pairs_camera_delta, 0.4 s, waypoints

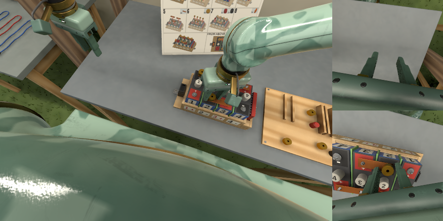R 155 -48 438, 0 39 92, -99 10 -4, 34. L -248 -204 434, 0 38 93, -89 -41 17, 42. Base. Head 19 68. Camera 498, 0 -38 -92

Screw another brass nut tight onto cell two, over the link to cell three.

R: position x=+0 y=+0 z=+1 rotation rx=+0.3 ry=-20.4 rz=-48.2 | L: position x=+0 y=+0 z=+0 | base forward=+0 left=+0 turn_left=+0.0
